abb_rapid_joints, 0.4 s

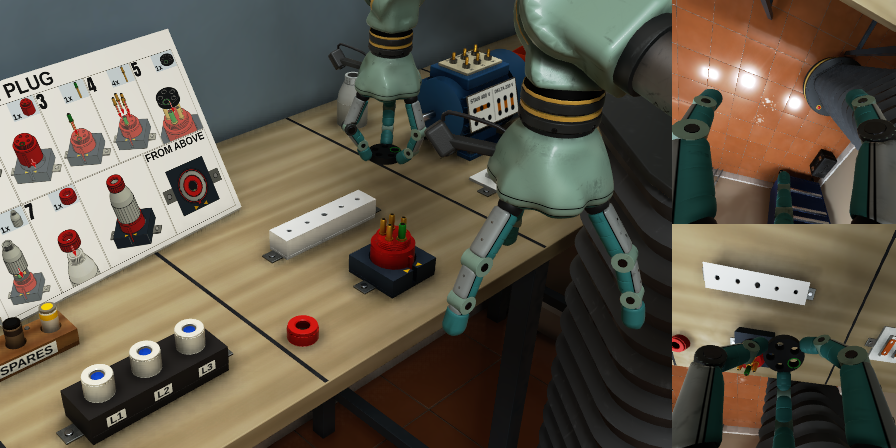R joints 99 49 -105 115 -117 96 17, 449 -240 151, 0 0 -100, -95 -32 0, 41, tips 0 -29 146, 25 14 146, -25 14 146. L joints 109 62 -86 117 -120 131 -80, 402 315 306, 0 0 -100, 0 -100 0, 142, tips 0 82 147, 71 -41 147, -71 -41 147. Torso joints 428. Camera 613 891 729, -7 -85 -53, -100 7 2
T_ROB_R: MoveAbsJ [99.2,49.1,-105.3,114.6,-117.3,95.7,17.2], vmax, fine, tool0;
T_ROB_R: g_MoveTo 41.4;
T_ROB_R: Set_thumb [0.0,-28.6,145.6];
T_ROB_R: Set_index [24.5,14.3,145.7];
T_ROB_R: Set_middle [-25.3,14.4,145.9];
T_ROB_L: MoveAbsJ [108.6,61.9,-86.1,116.6,-120.3,130.8,-80.4], vmax, fine, tool0;
T_ROB_L: g_MoveTo 142.1;
T_ROB_L: Set_thumb [0.0,82.0,146.6];
T_ROB_L: Set_index [71.1,-41.0,146.5];
T_ROB_L: Set_middle [-71.1,-41.0,146.5];
Set_torso [427.9];

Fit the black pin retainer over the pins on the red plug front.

T_ROB_R: MoveAbsJ [90.5,36.7,-96.0,113.9,-123.6,101.8,76.4], vmax, fine, tool0;
T_ROB_R: g_MoveTo 26.1;
T_ROB_R: Set_thumb [0.0,-9.9,138.0];
T_ROB_R: Set_index [1.5,2.3,134.7];
T_ROB_R: Set_middle [-0.4,-0.3,133.3];
T_ROB_L: MoveAbsJ [108.6,61.9,-86.1,116.7,-120.2,130.8,-80.3], vmax, fine, tool0;
